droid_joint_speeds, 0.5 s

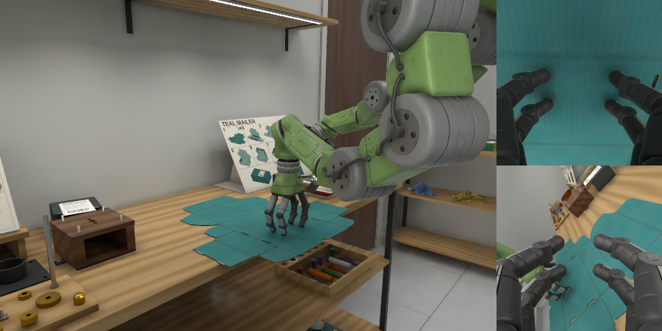R joints 25 46 28 2 119 -130 74, 638 -201 184, 12 96 -23, 67 -25 -70, 30, tips 18 -23 146, 18 23 147, -18 23 146, -18 -23 147. L joints -27 -15 61 58 48 -132 -15, 446 13 21, 0 0 -100, -1 100 0, 61, tips 18 38 147, 18 -38 147, -18 -38 147, -18 38 147. Torso joints 718. Base. Camera -120 741 377, 69 -70 -20, -72 -70 -1

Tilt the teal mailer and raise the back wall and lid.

[0.00, 0.01, -0.01, 0.00, 0.00, 0.00, 0.00, 0.77, 0.000, 0.000, 0.000, 0.000, 0.000, 0.000, 0.000, 0.000, 0.000, 0.000, 0.000, 0.000, 0.00, 0.01, -0.04, 0.00, -0.03, 0.05, -0.03, 0.52, 0.000, 0.000, 0.000, 0.000, 0.000, 0.000, 0.000, 0.000, 0.000, 0.000, 0.000, 0.000, 0.000, 0.000, 0.000, 0.000]
